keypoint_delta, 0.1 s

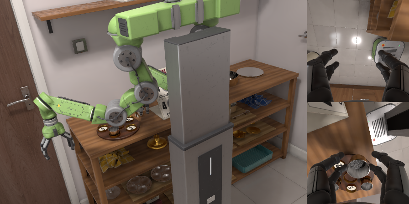R -133 765 1453, 1 100 -1, 24 -1 -97, 66, tips 18 -41 146, 18 42 147, -18 34 147, -18 -34 147. L -514 763 1104, 0 100 -1, 83 0 55, 99, tips 18 58 147, 18 -58 147, -18 -58 146, -18 58 146. Base. Camera 883, -4 45 89, 100 9 0

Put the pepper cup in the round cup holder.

R464503532500498509493501498t500500500i500500500m500485497r500515497 L500500500504500503496500498t500500500i500500500m500500500r500500500 B500500500
